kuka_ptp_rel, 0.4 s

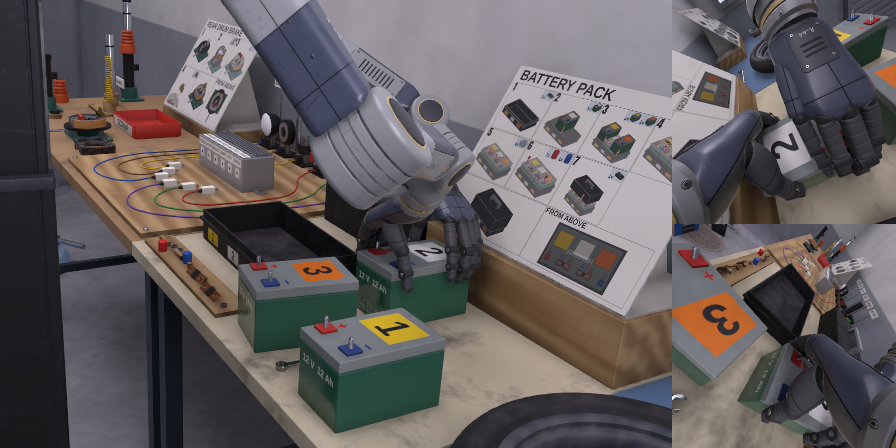R joints 46 43 -100 77 79 -52 -75, 409 -50 77, 12 2 -99, -15 99 0, 96, tips 16 -7 124, 21 107 123, 4 102 125, -13 102 121, -28 101 104. L joints 9 59 -100 41 120 -47 -68, 495 -34 77, -17 -3 -98, -14 99 0, 95, tips 15 5 124, 21 -107 123, 4 -103 125, -12 -104 121, -28 -102 103. Torso joints 733. Base. Camera -117 -1052 534, 38 87 -32, 92 -38 6

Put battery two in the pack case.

R: PTP_REL {A1 0.86, A2 0.52, A3 -0.35, A4 2.02, A5 -0.74, A6 -0.53, A7 1.56}
R: GRIP(81.9)
R: SET_little({little_x -0.1, little_y 2.3, little_z -1.3})
L: PTP_REL {A1 1.25, A2 1.42, A3 -1.90, A4 2.84, A5 0.45, A6 0.87, A7 1.73}
L: GRIP(81.5)
